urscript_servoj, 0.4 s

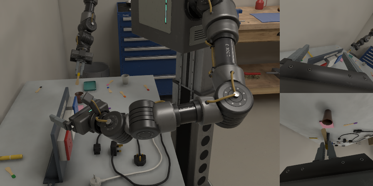R joints 18 88 -79 123 8 3 29, 338 -355 150, 51 62 -60, -85 45 -25, 11. L joints 41 47 -48 89 -31 34 -126, 587 180 287, 28 -96 -7, -95 -29 11, 110. Torso joints 858. Base. Camera 847 971 753, -49 -74 -46, -83 56 -2
servoj([0.3178, 1.5369, -1.3741, 2.1549, 0.1414, 0.0596, 0.5049]) # right
rq_move(229) # right
servoj([0.7144, 0.8211, -0.8426, 1.5484, -0.5390, 0.5867, -2.1959]) # left
rq_move(0) # left
set_torso([0.858])
set_base([0.000, 0.000, 0.0000])

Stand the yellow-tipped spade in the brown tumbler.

servoj([0.2502, 1.5071, -1.4189, 2.1865, 0.2690, -0.0324, 0.7846]) # right
rq_move(235) # right
servoj([0.7149, 0.8205, -0.8431, 1.5480, -0.5393, 0.5857, -2.1959]) # left
set_base([0.000, 0.000, 0.0003])
